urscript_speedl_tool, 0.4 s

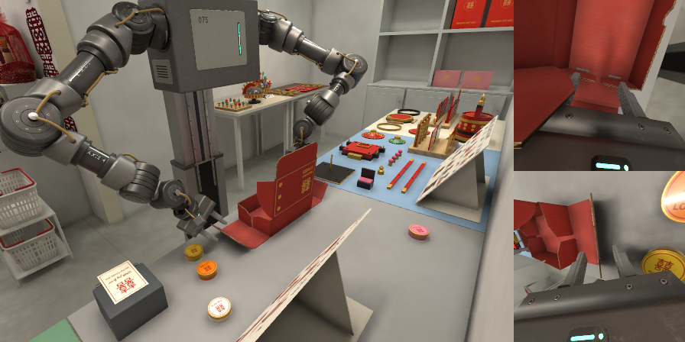R -138 520 693, 53 79 31, -48 58 -65, 46. L 129 499 934, -15 97 -20, -71 3 70, 66. Base. Camera 577, -2 43 90, 100 4 0

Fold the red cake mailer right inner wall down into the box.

speedl(in_tool([-0.004, -0.011, 0.021, -0.01, -0.01, 0.01]), a=5) # right
rq_move(255) # right
speedl(in_tool([0.000, 0.000, 0.000, 0.00, 0.00, 0.00]), a=5) # left
rq_move(99) # left
set_base([0.000, 0.000, 0.000])
